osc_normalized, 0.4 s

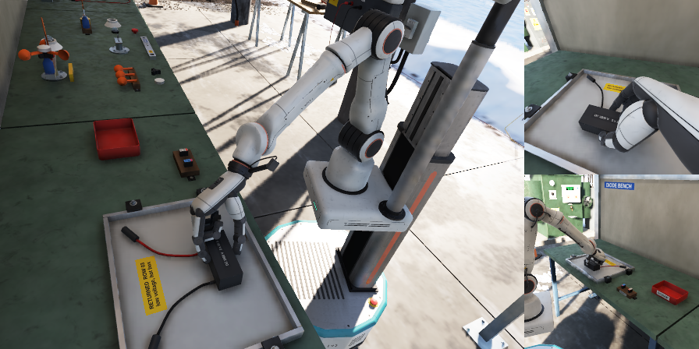R 516 388 45, -18 52 -84, 94 33 0, 34, tips 21 28 177, 22 104 178, 9 61 105, -14 57 94, -31 56 85. Camera 565 908 716, -17 -77 -62, -98 9 15

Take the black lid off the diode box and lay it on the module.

[0.000, 0.000, 0.000, 0.000, 0.000, 0.000, 0.78, 0.026, 0.306, -0.108, 0.043, -0.290, -0.120, 0.005, 0.000, -0.041, 0.001, 0.002, -0.033, 0.003, 0.007, -0.029]
